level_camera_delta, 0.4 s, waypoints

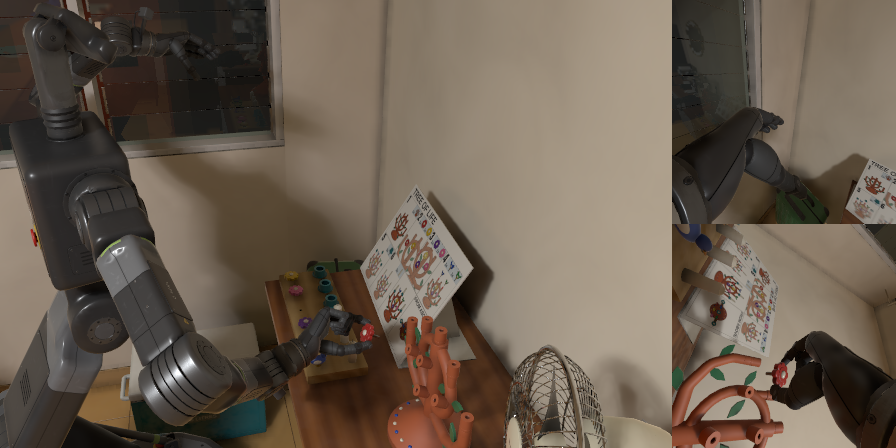R 64 773 933, 100 7 6, -3 -33 94, 21, tips 15 21 124, 15 71 125, 6 45 63, -10 43 56, -22 42 51. L -330 395 1535, 75 66 0, -28 31 -91, 96, tips 15 12 123, 21 -106 124, 4 -106 125, -13 -107 122, -28 -104 102. Base. Camera 971, 0 49 87, 100 -1 0

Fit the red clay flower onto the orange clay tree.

R545506474501501496485t501509498i501492498m500500500r500500500l500500500 L500500500500500500500 B500500500
